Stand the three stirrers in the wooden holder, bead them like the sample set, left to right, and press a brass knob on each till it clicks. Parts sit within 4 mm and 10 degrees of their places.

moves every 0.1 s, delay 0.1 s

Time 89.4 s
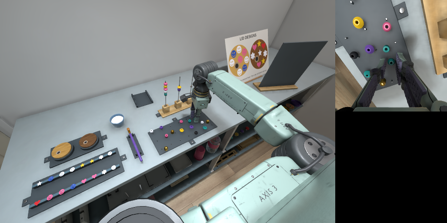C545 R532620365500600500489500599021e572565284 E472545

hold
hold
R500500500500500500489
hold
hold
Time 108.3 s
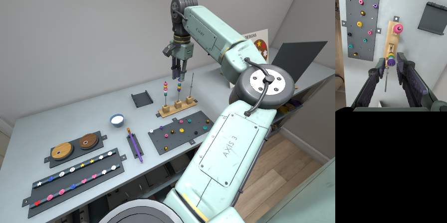C545 R511575388500600500437500577026e545540309 E472545

R489490464500509500500
R501505456500515500500
R513519455499520500500
R518533461499520501500
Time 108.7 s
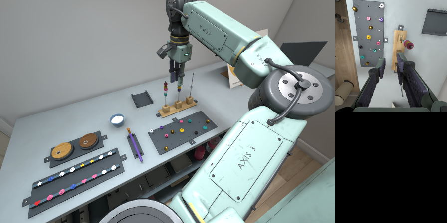C545 R509573373501600501451500587026e552536300 E472545

R515542469499517501500
R509549481499510501500
R505553491
R502556496
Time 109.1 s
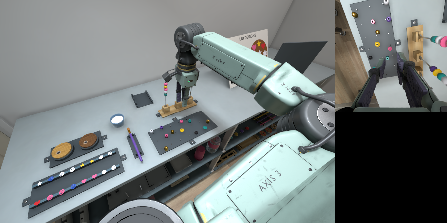C545 R514592362500600501469500595026e564542287 E472545

R501552499
R500541500
R500530499
R500515500
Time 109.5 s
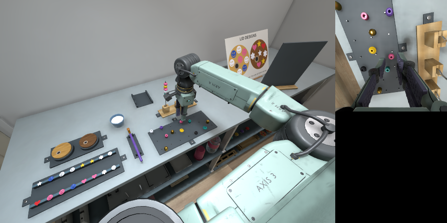C545 R515613361500600500469500595026e567552288 E472545

R500505500
hold
hold
R500506500500500500496
R500511500
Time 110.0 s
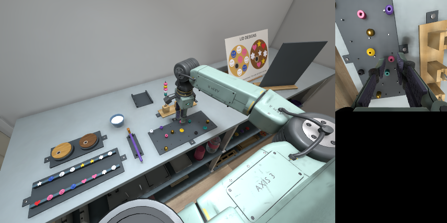C545 R515615361500600500469500595026e568554288 E472545

R500513500
R500511500
R500507500
hold
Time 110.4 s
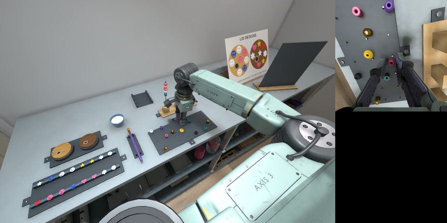C545 R515620361500600500469500595022e568556288 E472545

hold
hold
R500500500500500500489
hold
hold
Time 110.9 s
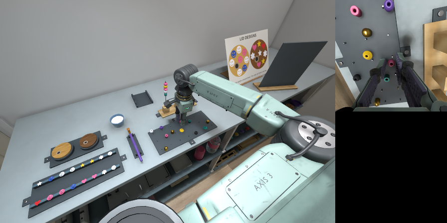C545 R515621361500600500469500595021e568557288 E472545

hold
hold
R500500500500500500495
R500493501
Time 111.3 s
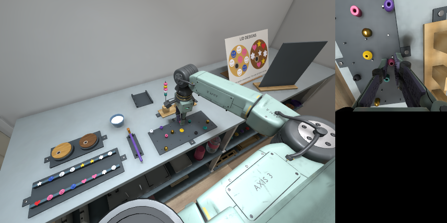C545 R515621361500600500469500595014e568557288 E472545

R501481502
R503468507500503500500
R506459515500509500500
R508454522500513500500
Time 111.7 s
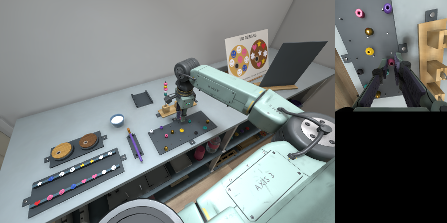C545 R515613363500600500471500596014e567553288 E472545

R509454525500514500500
R509454526500514500500
R509453527500515500500
R510455526500514499500
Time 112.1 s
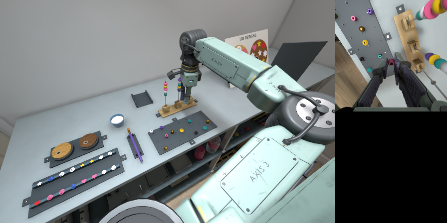C545 R519592373499600500491500600014e561544294 E472545

R511455528500515499500
R512459531501515499500
R513465536501515499500
R513476536501513499500
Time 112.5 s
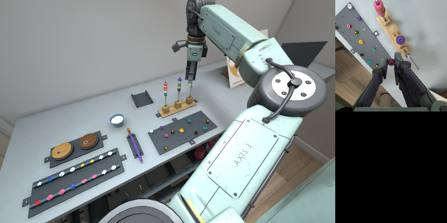C545 R524573385499600500513501599014e550536302 E472545

R511486531501511499500
R508496520501507499500
R504500509
hold
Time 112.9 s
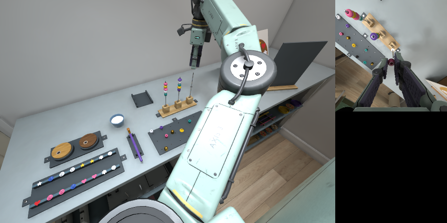C545 R528566398499600500529500596014e537534313 E472545

hold
hold
hold
R500509500
